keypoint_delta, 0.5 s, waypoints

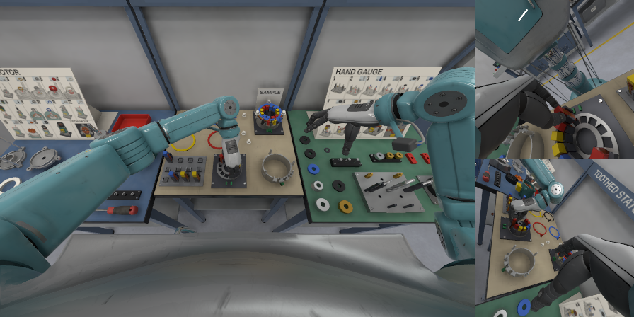R 253 360 279, 0 100 0, -71 0 71, 96, tips 15 -12 123, 21 106 124, 4 106 125. L -22 522 265, 1 100 -2, -27 2 96, 3, tips 16 -34 125, 17 -57 126, 7 -45 63. Base. Camera 613, 0 86 51, 100 0 0

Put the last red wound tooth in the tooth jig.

R500500500t500500500i500500500m500500500 L498514509503500491501500500t501487496i502513495m500500500
